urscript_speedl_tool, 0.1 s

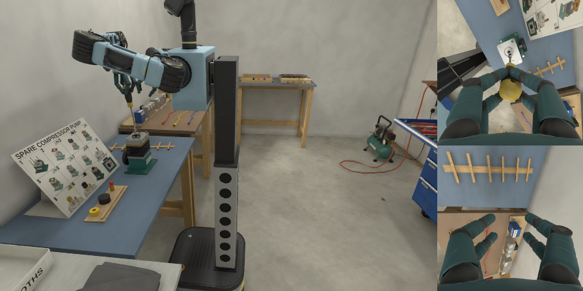R -429 343 1501, -35 93 14, -94 -34 -8, 46, tips 18 -31 131, 19 31 131, -19 31 131, -19 -31 131. L -427 268 1200, 9 99 -4, -86 10 50, 2, tips 20 7 129, 19 -11 130, -19 -7 129, -19 12 130. Base. Camera 667, 0 42 91, 100 0 0

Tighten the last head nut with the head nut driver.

speedl(in_tool([0.000, 0.000, 0.000, 0.00, 0.00, 0.00]), a=5) # right
rq_move(149) # right
set_thumb([0.000, 0.000, 0.000]) # right
set_index([0.000, 0.000, 0.000]) # right
set_middle([0.000, 0.000, 0.000]) # right
set_ring([0.000, 0.000, 0.000]) # right
speedl(in_tool([-0.042, 0.001, 0.004, 0.09, 0.03, -1.61]), a=5) # left
rq_move(255) # left
set_thumb([0.000, 0.000, 0.000]) # left
set_index([0.000, 0.000, 0.000]) # left
set_middle([0.000, 0.000, 0.000]) # left
set_ring([0.000, 0.000, 0.000]) # left
set_base([0.000, 0.000, 0.00])
